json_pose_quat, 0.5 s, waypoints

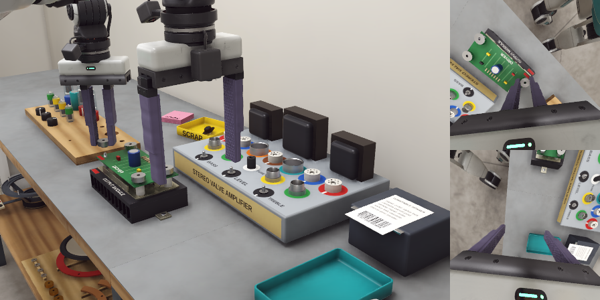R 528 -200 1016, 0 0 -100, 90 43 0, 108. L 372 178 928, 0 0 -100, -98 22 0, 25. Camera 467 -850 1288, 14 92 -36, 99 -16 -3
{"right": {"position": [0.528, -0.200, 1.016], "rotation": [0.002, 0.535, 0.845, 0.001], "gripper": 0.108}, "left": {"position": [0.372, 0.178, 0.928], "rotation": [0.001, 0.625, -0.781, 0.000], "gripper": 0.025}}

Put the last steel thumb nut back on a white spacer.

{"right": {"position": [0.527, -0.200, 1.017]}, "left": {"position": [0.373, 0.179, 0.923], "rotation": [0.000, 0.699, -0.715, 0.000], "gripper": 0.000}}
